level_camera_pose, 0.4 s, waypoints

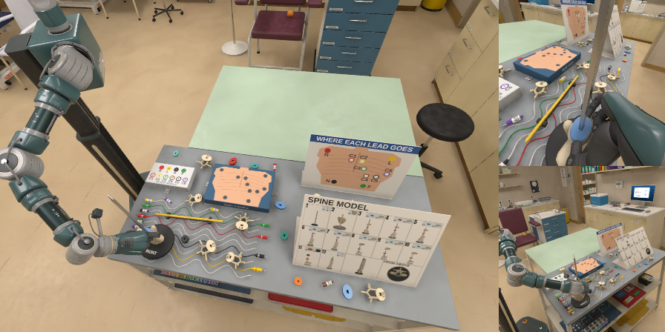R -411 877 329, 3 87 49, 100 0 -5, 26, tips 19 19 107, 17 74 107, 6 45 63, -10 43 56, -22 42 51. Base. Camera 969, -4 82 58, 100 5 0
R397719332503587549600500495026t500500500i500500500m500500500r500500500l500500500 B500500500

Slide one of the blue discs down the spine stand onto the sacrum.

R397720332503587549600500494011t499508498i500493499m500500501r500499500
